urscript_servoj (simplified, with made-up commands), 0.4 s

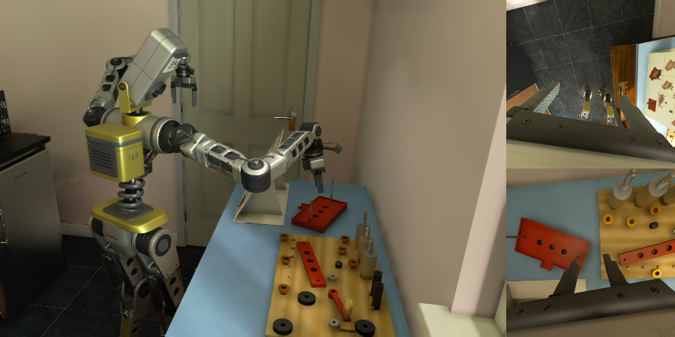R joints 135 104 -118 98 -109 99 49, 316 -599 1055, 13 -19 -97, -84 -55 0, 46. L joints 129 28 -113 72 -57 98 -141, 498 179 1226, 0 0 -100, 0 -100 0, 110. Torso joints 466. Base. Camera -972 -1106 1626, 80 49 -35, 53 -85 3
right: servoj([2.3635, 1.8214, -2.0578, 1.7094, -1.8992, 1.7286, 0.8604])
right: rq_move(149)
left: servoj([2.2432, 0.4882, -1.9663, 1.2497, -1.0031, 1.7144, -2.4574])
left: rq_move(0)
set_torso([0.466])
set_base([0.000, 0.000, 0.0000])

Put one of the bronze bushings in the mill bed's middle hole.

right: servoj([2.2603, 1.8369, -2.1854, 1.4938, -1.9278, 1.4034, 0.7086])
set_base([0.000, 0.000, 0.0001])
